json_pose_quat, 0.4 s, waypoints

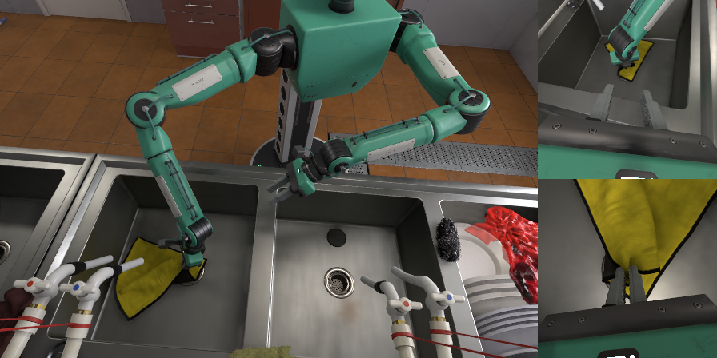R 490 -654 65, 8 -36 -93, -99 -12 -4, 7. L 471 -345 362, -1 -82 -58, -94 21 -28, 40. Camera 875 -512 1089, -52 20 -83, 30 95 4
{"right": {"position": [0.490, -0.654, 0.065], "rotation": [0.110, 0.734, -0.653, 0.154], "gripper": 0.007}, "left": {"position": [0.471, -0.345, 0.362], "rotation": [0.265, 0.503, -0.731, 0.377], "gripper": 0.040}}

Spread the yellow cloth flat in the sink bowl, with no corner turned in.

{"right": {"position": [0.499, -0.644, 0.064], "rotation": [0.102, 0.741, -0.644, 0.159], "gripper": 0.006}, "left": {"position": [0.471, -0.345, 0.363]}}
